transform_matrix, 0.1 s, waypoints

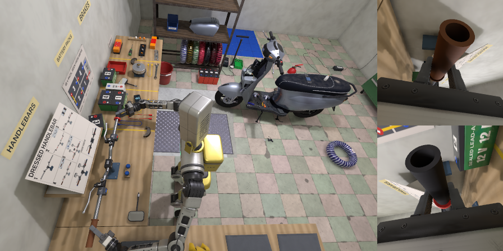R 555 -381 160, 83 56 0, 0 0 -100, 32. L 566 363 161, 80 -59 14, -17 0 98, 32. Base. Camera 201 466 1353, -12 -54 -83, -99 4 12
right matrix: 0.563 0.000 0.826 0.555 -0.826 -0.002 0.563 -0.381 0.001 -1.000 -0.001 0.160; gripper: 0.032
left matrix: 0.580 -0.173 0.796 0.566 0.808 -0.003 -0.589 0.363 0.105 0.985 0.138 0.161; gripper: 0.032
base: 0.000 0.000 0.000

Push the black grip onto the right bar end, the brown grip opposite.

right matrix: 0.564 0.001 0.826 0.556 -0.826 -0.001 0.564 -0.373 0.001 -1.000 0.000 0.160; gripper: 0.022
left matrix: 0.580 -0.181 0.794 0.565 0.808 0.003 -0.590 0.355 0.104 0.984 0.148 0.161; gripper: 0.000
